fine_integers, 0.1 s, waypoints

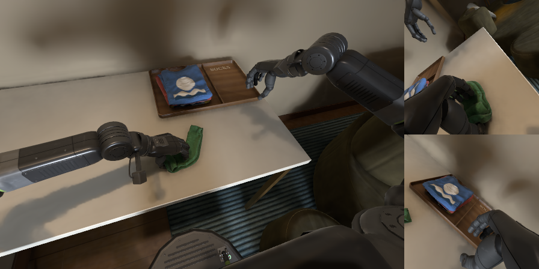R 503 -318 954, 8 9 -99, 97 21 10, 43, tips 15 18 124, 21 76 125, 4 76 125, -13 76 122, -28 79 109. L 393 -5 803, 3 -12 -99, -19 97 -12, 58, tips 15 -11 125, 21 -83 125, 4 -83 125, -13 -83 121, -28 -86 109. Base. Head -17 49. Camera 109 15 1325, 56 -22 -80, -30 -95 5
50283,-31826,95393,19625,24338,1853,4329,1509,1772,12420,2136,7590,12525,411,7612,12524,-1297,7637,12157,-2764,7862,10914,39313,-481,80257,-2941,31059,-1930,5758,1469,-1057,12453,2131,-8280,12526,432,-8349,12519,-1291,-8343,12139,-2761,-8586,10930,0,0,0,-3014,8506

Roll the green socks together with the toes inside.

50344,-31835,95420,19768,24217,1810,4221,1521,1765,12421,2130,7537,12523,414,7568,12518,-1292,7589,12158,-2760,7810,10911,39241,-661,79911,-2969,31187,-422,5858,1477,-976,12451,2126,-8351,12526,410,-8312,12522,-1287,-8293,12140,-2757,-8620,10930,-16,-6,1,-2923,8478
